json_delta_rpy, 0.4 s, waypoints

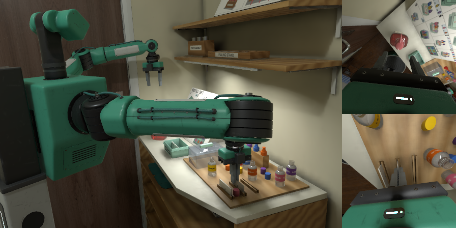R 487 -411 845, -1 0 -100, 90 -44 -1, 2. L 699 251 1129, 1 -1 -100, 33 -94 1, 64. Base. Camera -316 -936 1347, 67 70 -25, 71 -70 -6

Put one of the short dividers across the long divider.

{"right": {"position": {"x": 2.0, "y": 12.5, "z": 59.4}, "rotation": {"roll": -0.1, "pitch": -0.1, "yaw": 0.0}, "grip": 0.00}, "left": {"position": {"x": -0.2, "y": -0.2, "z": 0.1}, "rotation": {"roll": 0.1, "pitch": 0.3, "yaw": 0.1}}, "base": {"forward": 0.3, "left": -0.2, "turn_left": 0.1}}
